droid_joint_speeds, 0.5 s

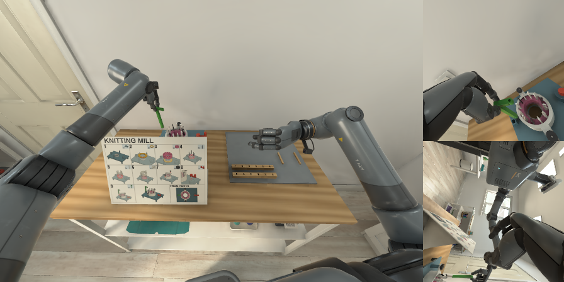R joints -4 53 25 118 140 -81 -121, 452 -236 1109, 60 72 -33, -67 69 29, 17, tips 17 23 123, 26 70 125, 6 43 75, -13 40 67. L joints 70 34 -42 68 48 -71 31, 780 118 1096, 8 -3 -100, -98 17 -9, 0, tips 16 -34 123, 24 -56 124, 6 -45 64, -14 -42 57. Torso joints 664. Base. Head -12 42. Camera 132 -17 1425, 73 -15 -67, -21 -98 0

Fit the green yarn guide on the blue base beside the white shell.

[0.00, 0.00, 0.00, 0.00, 0.00, 0.00, 0.00, 0.82, 0.000, 0.000, 0.000, 0.000, 0.000, 0.000, 0.000, 0.000, 0.000, 0.000, 0.000, 0.000, 0.04, -0.20, -0.12, -0.53, -0.19, 0.14, 0.24, 1.00, 0.000, 0.000, 0.000, 0.000, 0.000, 0.000, 0.000, 0.000, 0.000, 0.000, 0.000, 0.000, 0.000, 0.000, 0.000, 0.000, 0.00, 0.00]
